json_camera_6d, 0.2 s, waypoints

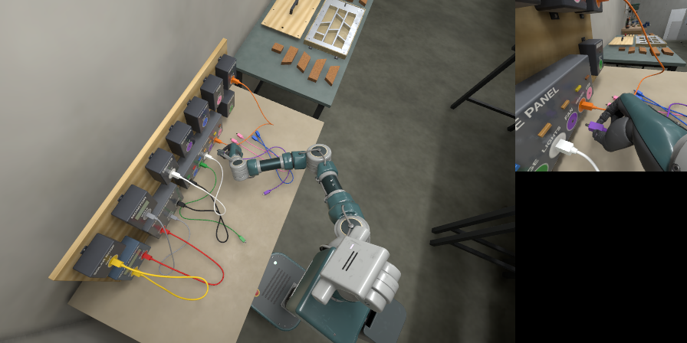R -167 -92 1250, -64 5 76, 40 -83 39, 1, tips 15 36 124, 16 58 125, 7 45 63, -10 43 55, -22 42 51. Base. Camera 1211, 9 -39 -91
{"arm": {"position": [-0.167, -0.092, 1.250], "rotation": [-0.651, -0.558, -0.514, 0.402, -0.828, 0.390], "gripper": 0.001, "thumb": [0.015, 0.036, 0.124], "index": [0.016, 0.058, 0.125], "middle": [0.007, 0.045, 0.063], "ring": [-0.010, 0.043, 0.055], "little": [-0.022, 0.042, 0.051]}, "base": [0.000, 0.000, 0.000]}

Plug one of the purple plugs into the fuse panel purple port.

{"arm": {"position": [-0.176, -0.095, 1.254], "rotation": [-0.649, -0.562, -0.512, 0.407, -0.826, 0.391], "gripper": 0.000, "thumb": [0.021, 0.067, 0.109], "index": [0.022, 0.027, 0.108], "middle": [0.007, 0.045, 0.063], "ring": [-0.010, 0.044, 0.055], "little": [-0.022, 0.042, 0.051]}, "base": [0.000, 0.000, 0.000]}
